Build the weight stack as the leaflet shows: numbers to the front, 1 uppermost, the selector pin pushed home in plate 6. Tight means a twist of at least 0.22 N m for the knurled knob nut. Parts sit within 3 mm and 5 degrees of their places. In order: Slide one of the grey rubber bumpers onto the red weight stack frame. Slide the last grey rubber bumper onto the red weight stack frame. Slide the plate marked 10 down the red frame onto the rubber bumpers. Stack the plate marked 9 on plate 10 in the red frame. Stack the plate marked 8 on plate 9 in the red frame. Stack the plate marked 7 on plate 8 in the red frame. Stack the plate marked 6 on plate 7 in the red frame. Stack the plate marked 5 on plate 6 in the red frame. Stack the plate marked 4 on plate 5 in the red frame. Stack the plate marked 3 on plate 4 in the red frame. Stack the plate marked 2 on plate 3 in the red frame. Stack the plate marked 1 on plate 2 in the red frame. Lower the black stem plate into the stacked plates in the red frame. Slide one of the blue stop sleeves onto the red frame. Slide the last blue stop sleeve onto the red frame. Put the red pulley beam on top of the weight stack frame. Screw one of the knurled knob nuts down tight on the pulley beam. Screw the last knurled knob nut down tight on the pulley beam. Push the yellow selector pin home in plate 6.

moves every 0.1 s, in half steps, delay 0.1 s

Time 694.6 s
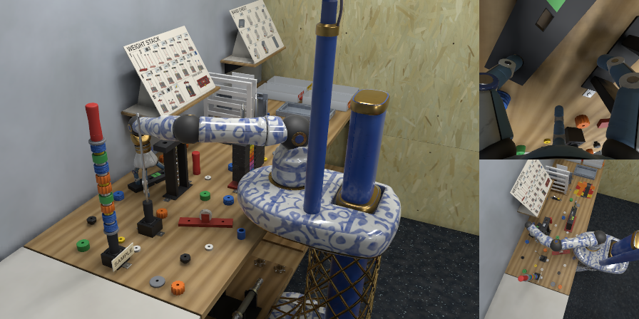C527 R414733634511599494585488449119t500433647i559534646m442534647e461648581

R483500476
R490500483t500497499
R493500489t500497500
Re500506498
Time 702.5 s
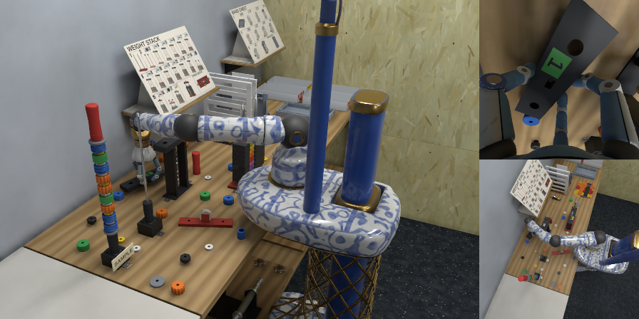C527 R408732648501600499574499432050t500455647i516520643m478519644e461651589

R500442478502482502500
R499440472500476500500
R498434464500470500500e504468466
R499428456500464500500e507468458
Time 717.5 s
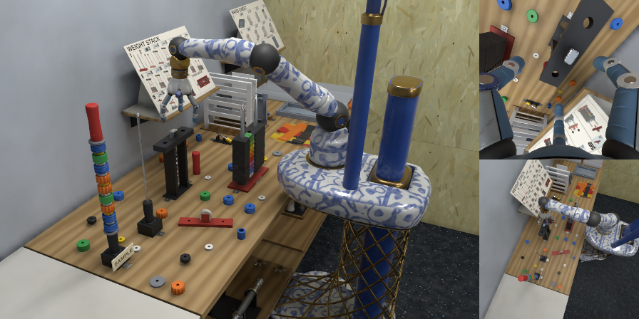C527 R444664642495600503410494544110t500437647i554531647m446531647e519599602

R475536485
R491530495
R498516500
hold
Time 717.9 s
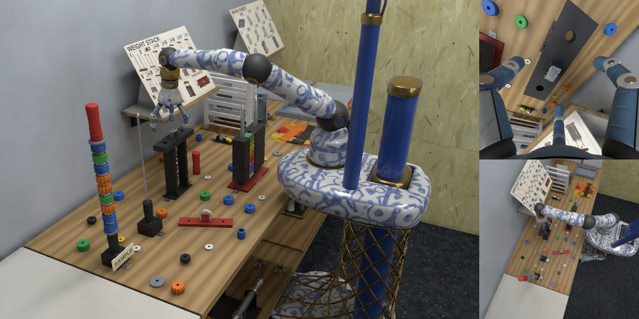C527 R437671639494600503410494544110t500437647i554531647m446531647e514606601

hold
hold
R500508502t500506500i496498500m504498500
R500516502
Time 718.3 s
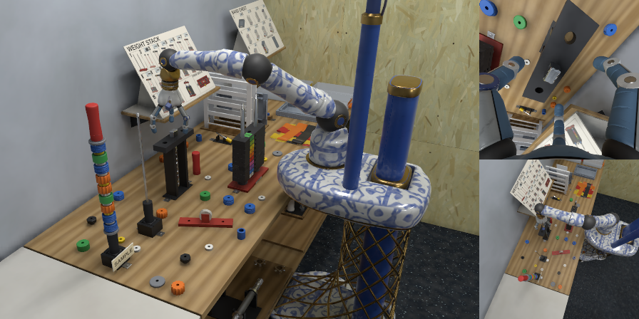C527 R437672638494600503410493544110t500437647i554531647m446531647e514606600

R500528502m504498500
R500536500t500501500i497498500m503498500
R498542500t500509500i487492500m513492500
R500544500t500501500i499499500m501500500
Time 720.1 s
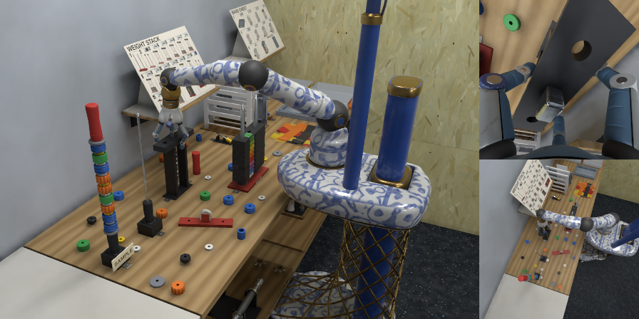C527 R437689639494600503410493544074t500455647i539523647m461523647e512610599

Rt500500499i489493499m511494499
Rt500498499i489493499m511493499
Ri489493499m511493499
Rt500506499i497498499m502498499
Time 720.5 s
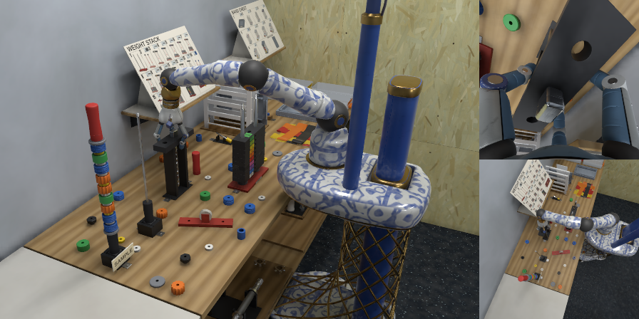C527 R437689639494600503410493544056t500456647i528516647m473516647e512610599

Rt500514498i492495496m507495496
Rt500519496i486491493m514491493
Rt500519496i485490493m515490493
hold
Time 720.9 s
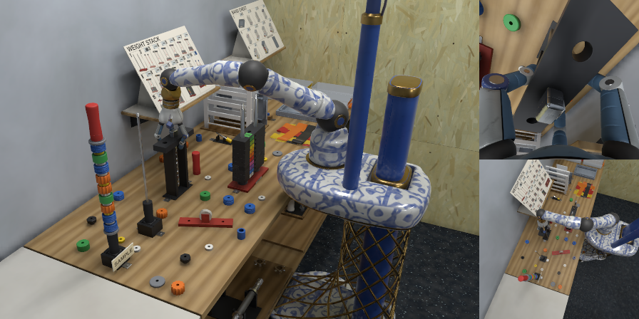C527 R437689639494600503410493544045t500460646i520515644m480515644e512610599

hold
Rt500516496
Rm508491495
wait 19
R500490500
R500484500
R500472500e504494496
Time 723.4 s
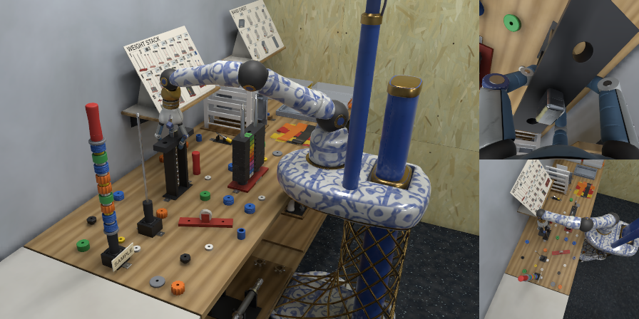C527 R437689639494600503410494544041t500461646i517515644m482515643e512611599

R504458500e508488497
R516440498e519474496
R531430495e529462493
R546408489e542450489
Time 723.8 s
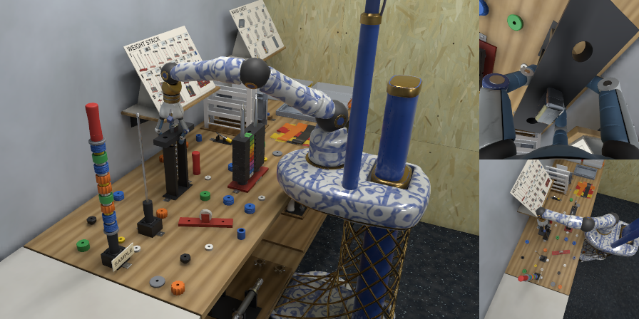C527 R439682638493600503410493544041t500460646i517516644m483515643e513608598

R558402484
R574402482
R589408480
R597410477498500496500
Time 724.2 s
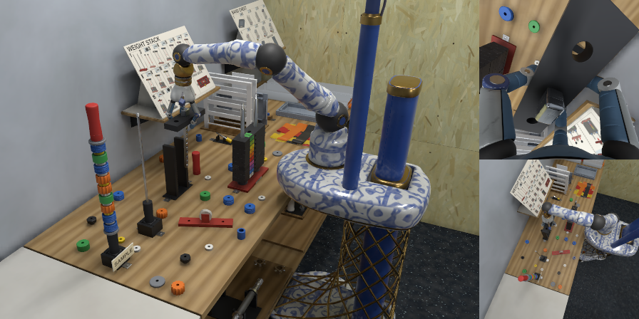C527 R451665635493600503410492544041t500460646i517516644m483515643e525596594

R601410477e594440488
R603412479
R603414481
R606418488e606452520
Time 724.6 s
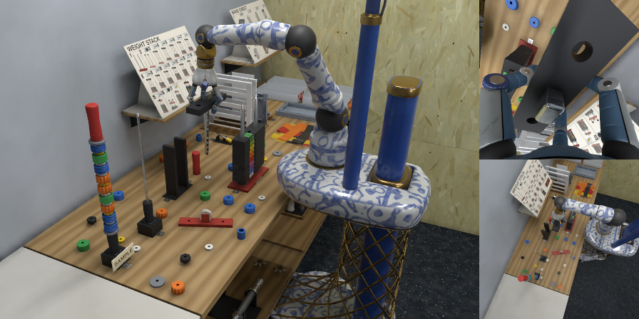C527 R472648630493600503410492544041t500460646i517516644m483515643e546582592

R609426498499500494500e601464517
R610436510e588480502
R610444522499498494500
R603454536
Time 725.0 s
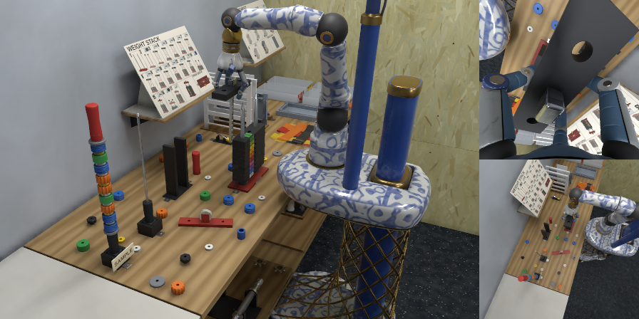C527 R491636630493600502410493543041t500460646i517516644m483515643e569574594

R591464548501500494500
R569478564
R550492572e502490520
R530504574e496486538
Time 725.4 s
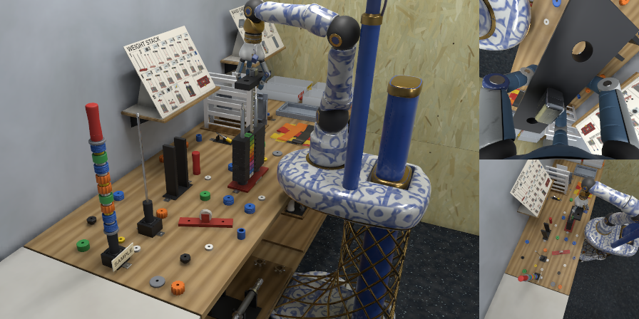C527 R510631640494600501410494543041t500460646i517516644m483515643e577575589

R513510568
R500512556e480490538
R493510544e477492528
R495506526e484496518
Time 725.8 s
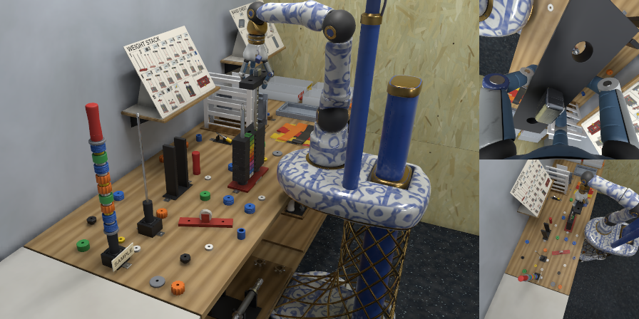C527 R514636655496600501410495543041t500460646i517516644m483515643e575572597

R499500512e493498511
Re496500504
R500488500
hold
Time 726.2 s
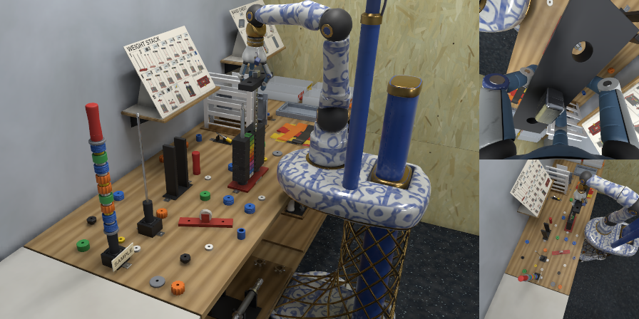C527 R513638658496600502410495543041t500460646i517516644m483515643e573572600

hold
R498490504
R491492507
R485492512500500500500
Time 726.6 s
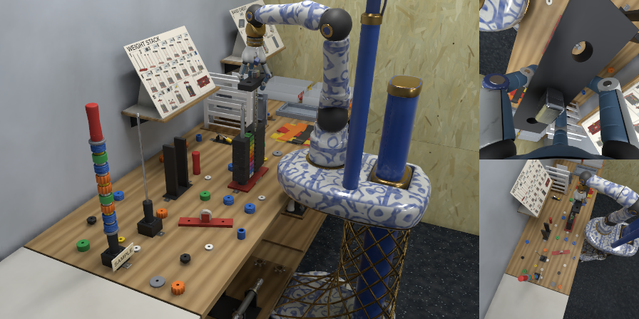C527 R512638658495600502410495543041t500460646i517516644m483515643e573572600

R480492516
R480492516
R482494516500500500500
R489496509
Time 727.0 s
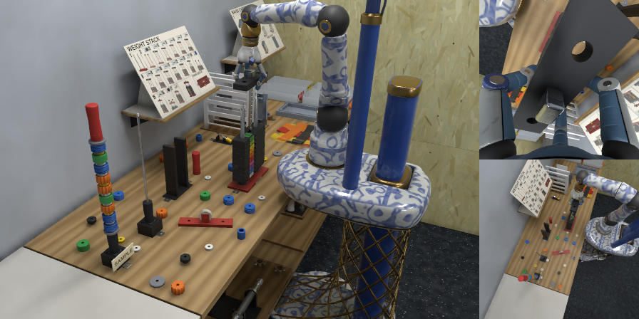C527 R508639662495600502410495543041t500460646i517516644m483515643e572570606

R496500504
R500502500
R502504500
R502508498
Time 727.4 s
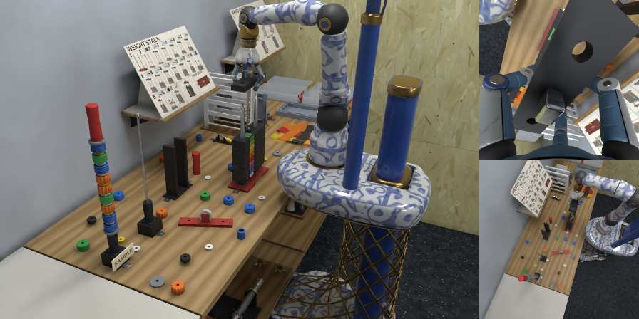C527 R507640663495600503410494543040t500461646i516515643m483515643e572570610

R500508498500500500500
Ri497492498m504492498
R500504500
hold
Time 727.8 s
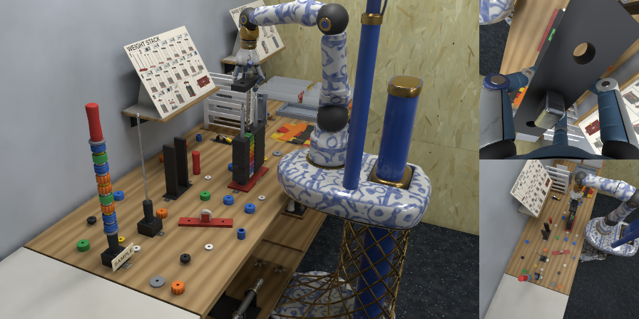C527 R507641663495600503410494543034t500464645i513514642m486514642e572570610

hold
R500498500
R500492500
R500484500
R502478500
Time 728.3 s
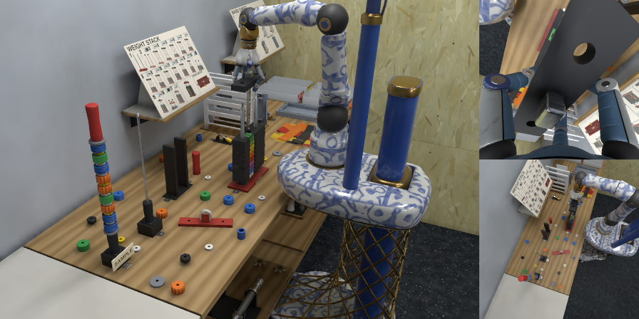C527 R507641663495600503410494543034t500464645i514514642m486514642e572570610

R502474500
R502474498
hold
R502486500
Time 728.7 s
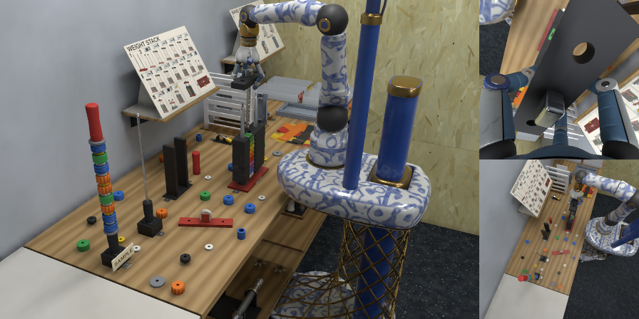C527 R507638663494600503410494543035t500463646i514514642m486514642e572570609

hold
hold
hold
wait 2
R504488496
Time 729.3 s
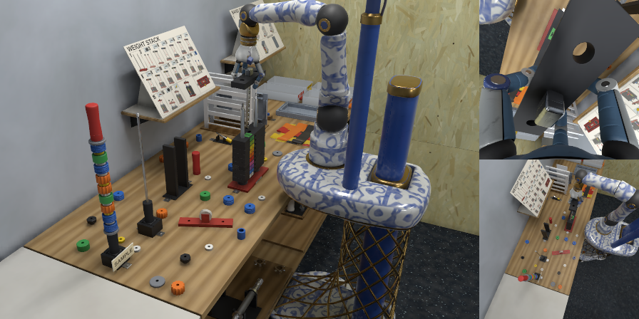C527 R507638663494600503410494543035t500463646i514514642m486514642e572570609

hold
hold
R502490500
hold
